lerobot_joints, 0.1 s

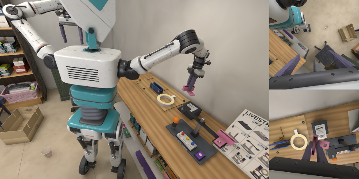R joints 16 131 -52 89 -45 67 38, 236 -655 249, 2 2 -100, -96 -29 -2, 19. L joints -11 135 45 100 -40 104 -141, 340 280 472, 0 0 -100, 0 100 0, 128. Torso joints 400. Base. Camera -584 -327 720, 83 8 -56, 14 -99 6
{"right_j1.pos": 16.2, "right_j2.pos": 130.8, "right_j3.pos": -51.8, "right_j4.pos": 88.9, "right_j5.pos": -44.9, "right_j6.pos": 67.2, "right_j7.pos": 37.5, "right_grip.pos": 15, "left_j1.pos": -11.2, "left_j2.pos": 134.9, "left_j3.pos": 45.0, "left_j4.pos": 99.6, "left_j5.pos": -40.3, "left_j6.pos": 103.7, "left_j7.pos": -141.1, "left_grip.pos": 100, "t1.pos": 399.7, "forward.pos": 0.0, "left.pos": 0.0, "turn_left.pos": 0.0}

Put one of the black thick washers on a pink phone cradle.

{"right_j1.pos": 15.9, "right_j2.pos": 130.8, "right_j3.pos": -51.5, "right_j4.pos": 88.9, "right_j5.pos": -45.0, "right_j6.pos": 67.2, "right_j7.pos": 37.8, "right_grip.pos": 8, "left_j1.pos": -11.0, "left_j2.pos": 134.6, "left_j3.pos": 45.0, "left_j4.pos": 99.8, "left_j5.pos": -40.4, "left_j6.pos": 103.7, "left_j7.pos": -141.1, "left_grip.pos": 100, "t1.pos": 399.7, "forward.pos": 0.0, "left.pos": 0.0, "turn_left.pos": -2.5}
